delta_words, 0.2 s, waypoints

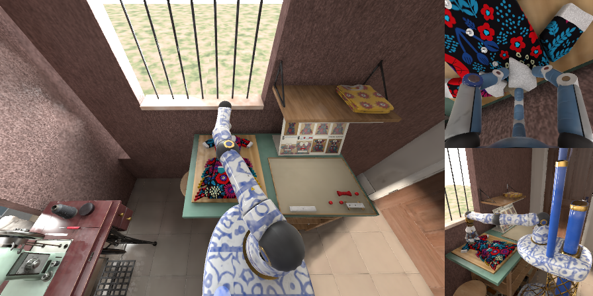R 9 752 695, -3 100 6, -53 -6 84, 44, tips 0 -28 147, 29 17 146, -25 14 147. Base. Head 0 52. Camera 829, 0 78 62, 100 0 0

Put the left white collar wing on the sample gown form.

R left 1 down 7 tipright 1 close 15t500502499i497497500m503498499 B500500500 E501500
